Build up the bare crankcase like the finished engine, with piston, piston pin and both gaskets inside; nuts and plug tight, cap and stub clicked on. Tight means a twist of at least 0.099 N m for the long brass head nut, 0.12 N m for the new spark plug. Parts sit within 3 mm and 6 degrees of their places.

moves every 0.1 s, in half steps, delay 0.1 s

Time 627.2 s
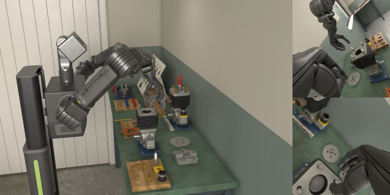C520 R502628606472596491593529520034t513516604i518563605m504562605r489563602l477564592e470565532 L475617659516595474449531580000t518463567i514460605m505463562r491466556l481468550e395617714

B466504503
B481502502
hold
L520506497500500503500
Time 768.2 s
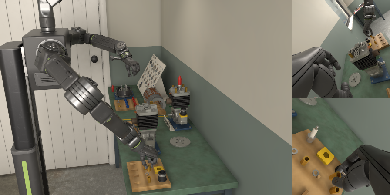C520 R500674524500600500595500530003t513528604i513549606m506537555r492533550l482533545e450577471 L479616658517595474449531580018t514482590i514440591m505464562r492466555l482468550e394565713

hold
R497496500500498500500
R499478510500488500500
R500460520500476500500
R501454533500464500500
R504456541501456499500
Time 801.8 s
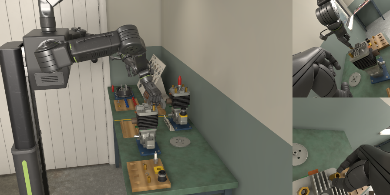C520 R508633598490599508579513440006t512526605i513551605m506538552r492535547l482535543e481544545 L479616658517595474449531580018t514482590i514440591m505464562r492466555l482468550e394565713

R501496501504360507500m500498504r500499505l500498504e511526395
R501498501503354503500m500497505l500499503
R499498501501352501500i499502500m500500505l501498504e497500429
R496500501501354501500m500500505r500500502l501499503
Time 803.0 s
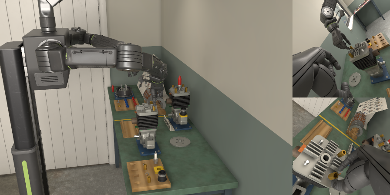C520 R508633598503599485476515596011t513523605i512556605m506536562r492534555l482533550e483564521 L479616658517595474449531580018t514482590i514440591m505464562r492466555l482468550e394565713

R493512499506376503500t500506500i501494500e506534582
R496510499503402500500t500506500e506508579
R496504499500440500500t500506500i501494500e502500552
Rt500501500i500494500
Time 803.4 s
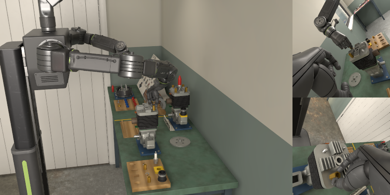C520 R507635599509599493419511558004t513527605i513551606m506536562r492534555l482533550e483568533 L479616658517595474449531580018t514482590i514440591m505464562r492466555l482468550e394565713

Rt500503499i500498500
R499500496t500510496i501493497r500500499
Rt501518494i502487494m500500498r500500497l500500498
R500500497500504500500t502521492i503482492m500500497l501500498
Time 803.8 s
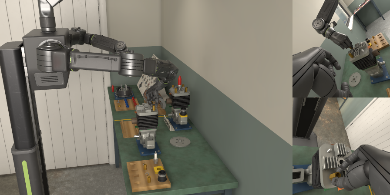C520 R507635598510599493415512552003t513528605i513550606m506536562r492534555l482533550e483568534 L479616658517595474449531580018t514482590i514440591m505464562r492466555l482468550e394565713

R499498499501542499500e501494473
R500498497501588499500m500500497r500500498l501501498
R501498499501626499500i503483493m500500497r500500498e497464424
R501498499503638500500t502519493r500500498l500500498
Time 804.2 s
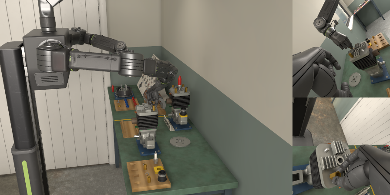C520 R507635598508599490435513575001t513529605i513549605m506536558r492534552l483533547e483566526 L479616658517595474449531580018t514482590i514440591m505464562r492466555l482468550e394565713

R501498499503636500500
R501498499503628500500m500500497r500500498l500500498e494412486
R501498496503616500500e494398520
R500498497503604500500e494416531
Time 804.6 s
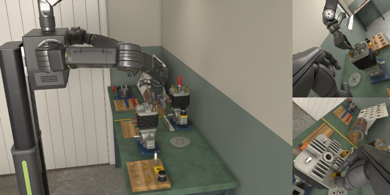C520 R508635598499599488508512599001t512529605i513549605m506537556r492534550l482533545e482551521 L479616658517595474449531580018t514482590i514440591m505464562r492466555l482468550e394565713

R497498497503596500500m500501498r500501498l500501498e497470511
R497500497503598500500e501530482
R501500496501614499500
R503498494503632497500
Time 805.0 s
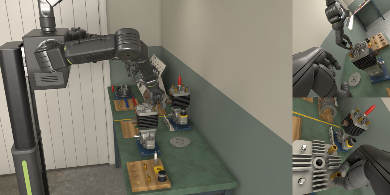C520 R507635598492599491562512578001t510529604i513549605m506538553r492535548l482534543e482550521 L479616658517595474449531580018t514482590i514440591m505464562r492466555l482468550e394565713

R503498494501642496500t505518493r499501499l500501500
R500498494501644496500e509518571
R499498496500644497500e506496596
R499498496499644499500e499472617
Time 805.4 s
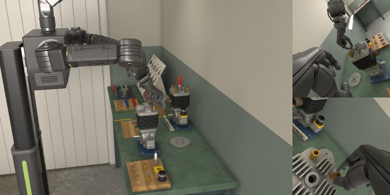C520 R507635598490599500599510507002t511529604i513549605m506538553r491535547l482535543e484554530 L479616658517595474449531580018t514482590i514440591m505464562r492466555l482468550e394565713

R496500496497644500500e486452636
R497498494497628497500t503512496i501490496e480458622
R497496497497588497500t501502500i500498500
R497494497499540499500t501499500i500501500
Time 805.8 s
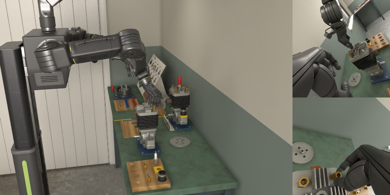C520 R508635598494600507574509433002t509528604i513549605m506538553r491536547l482535543e481548549 L479616658517595474449531580018t514482590i514440591m505464562r492466555l482468550e394565713

R499488496499492501500t502498500i500502500
R499482496501456504500t502498500i500502500e500476480
R500484497504428507500t502498500i500502500e503474458
R499492499506410508500t501496500i499504500m500500502r500500501l500499502e508492432
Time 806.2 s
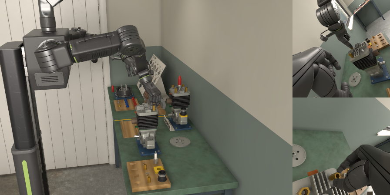C520 R508633598492599506581511442006t511526605i513552606m506538553r491536547l482535543e481545547 L479616658517595474449531580018t514482590i514440591m505464562r492466555l482468550e394565713

R497498500501400501500t501496500i499504500m500497504r500499503e513522419
R499500499500398494500t501498500m500499506r501497504l501498505
R499506499500396492500i500502500m500500503r500499505l500500503
R499510499503402489500t501501500i500500499m500500502l500500503
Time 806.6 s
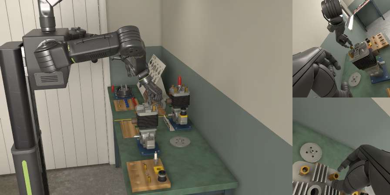C520 R508633598489599501599511490011t512522605i512556606m506536558r492534550l482534546e483547534 L479616658517595474449531580018t514482590i514440591m505464562r492466555l482468550e394565713

R493512499506412480500i500499500m499500502r500500502l500500501e500526432
R492512497508430475500r500500502l500500501e500534438
R493510496508458480500
R497508497m500500502r500500502l500500501
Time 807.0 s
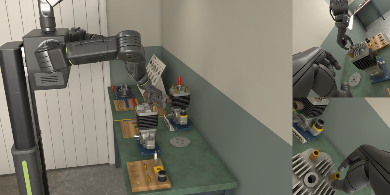C520 R507635598501600501592499540010t512523605i513555606m505536560r492534554l481534548e483551524 L479616658517595474449531580018t514482590i514440591m505464562r492466555l482468550e394565713

hold
R499502499m500500502
Rm500501501l501499501
Rm500501501
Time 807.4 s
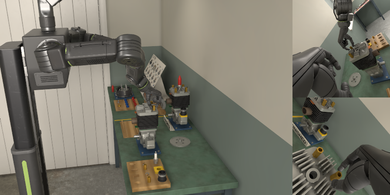C520 R507636598503600502590496544010t512523605i513555606m505536561r492534555l481534549e483552523 L479616658517595474449531580018t514482590i514440591m505464562r492466555l482468550e394565713

Rt501500500
R500502497500498500500t502500500
R500502497500490500500
R500502497500482500500e499514484
R500502497500478500500
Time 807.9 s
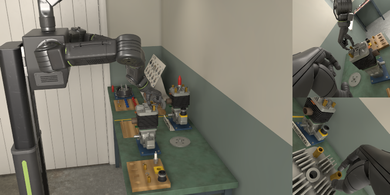C520 R507636598503600502588497547010t512523604i513555606m505537562r492534555l482533550e483552522 L479616658517595474449531580018t514482590i514440591m505464562r492466555l482468550e394565713

R500502497500480500500
Rt501501500
Rt500501500
Rt499501500
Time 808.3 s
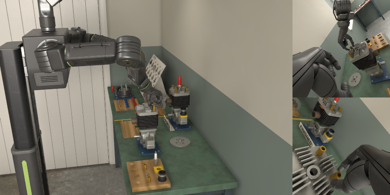C520 R507636598503600502582497557010t514523604i513555606m505537562r492534555l482533550e482552520 L479616658517595474449531580018t514482590i514440591m505464562r492466555l482468550e394565713

Rt499504500i501495500
Rt499505500i501494500
Ri501494500
Rt499505500i500494500
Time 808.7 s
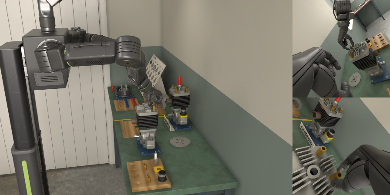C520 R507636598503600502582497557005t513526605i513551606m505537562r492534555l482533550e482553520 L479616658517595474449531580018t514482590i514440591m505464562r492466555l482468550e394565713

Rt499502499i500497499
R497498497t500512496i501489496m500500499r500500499l500500499
Rt502520492i504481491m500500497r500500497l500500498
Rt503524490i505477489l501500498
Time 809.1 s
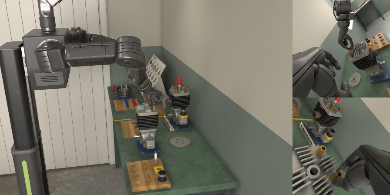C520 R508636598503600502583497556002t513528604i513548605m505537561r492533554l482533549e482553520 L479616658517595474449531580018t514482590i514440591m505464562r492466555l482468550e394565713

R497498497501504499500m500500497l501500498
R497498497501518499500m500500497r500500498l501500498
R497498497500532500500r500500498
R497498497500542500500m500500497r500500498l500500498
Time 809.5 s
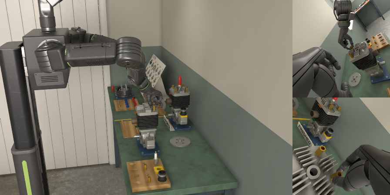C520 R507636598503600502587496549001t513529604i513548605m505537558r492533552l483533547e483554520 L479616658517595474449531580018t514482590i514440591m505464562r492466555l482468550e394565713

R499498499500544500500
R497498497500546500500m500500498r500500498l500500498
R499498496500546500500m500500498r500500498
R499498496500546500500
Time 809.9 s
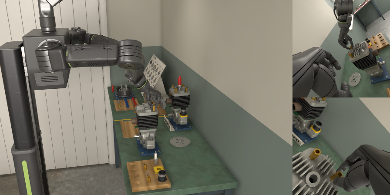C520 R507636598503600501597497524001t511529604i513548605m505537555r492533549l482533545e483557525 L479616658517595474449531580018t514482590i514440591m505464562r492466555l482468550e394565713

R497498497500544500500e503504540
R497498497500544500500t507523490m500501498r500501499l500501499e503492545 Le503502500
R497498497500544500500e502482552
R499498496499544499500e500480557
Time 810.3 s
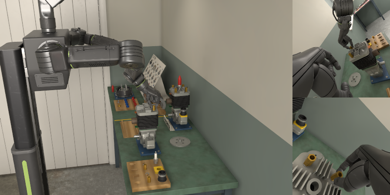C520 R507636598503600501600497497002t510529604i513548605m505538553r492534548l482534544e484556531 L479616658517595474449531580018t514482590i514440591m505464562r492466555l482468550e394565713

R499498496499542499500e499482550
R497498497499536499500e497486545
R497498497500530500500t509523490r500501499l500501499e496484538
R497498497500526500500e494480540
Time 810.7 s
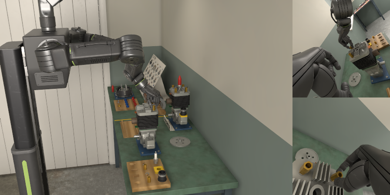C520 R508636598504600499597496475002t509529604i513548605m505538553r492534548l482534543e483553539 L479616658517595474449531580018t514482590i514440591m505464562r492466555l482468550e394565713

R497498497500526500500e493476541
R496498496500526500500t511524490r499501500e493480538
R496498496500526500500
R496498496500526500500e493488533
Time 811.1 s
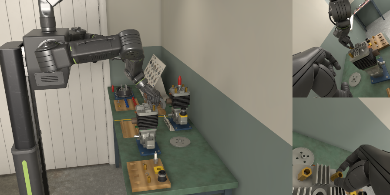C520 R508636598504600499592496461002t509529604i513548605m505538553r491535547l482535543e482550545 L479616658517595474449531580018t514482590i514440591m505464562r492466555l482468550e394565713

R497498497500524500500e492486534
R496498496500524500500t512524490i504479490r500501499
R497498497500524500500
R497498497500526500500e493498527
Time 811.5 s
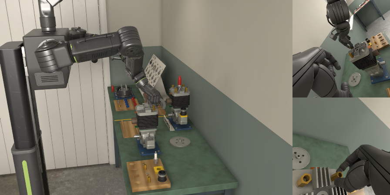C520 R508636598504600499585496448002t509529604i514548605m505538553r491536547l482535542e481548550 L479616658517595474449531580018t514482590i514440591m505464562r492466555l482468550e394565713

R497498497500526500500t513524490e490490533
R497498497500526500500
R497498497500522500500t514524489i503478489
R497498497500514500500
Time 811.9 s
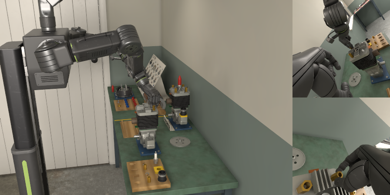C520 R508636598503600498576496436001t508529604i515548605m505538553r491536547l482535542e480547554 L479616658517595474449531580018t514482590i514440591m505464562r492466555l482468550e394565713

Rt515524489
hold
hold
hold
R497498497500496500500t510515495i501487495
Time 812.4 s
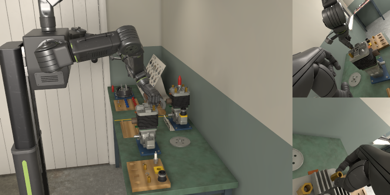C520 R508636598503600498575496434001t508529604i515548605m505538553r491536547l482535542e480548555 L479616658517595474449531580018t514482590i514440591m505464562r492466555l482468550e394565713

R497496497500482500500t502503499i500498499
R497496497500468500500t500499500i500501500
R497494497500458500500t500498500i500501500
R497494494500460500500t501498500i500501500
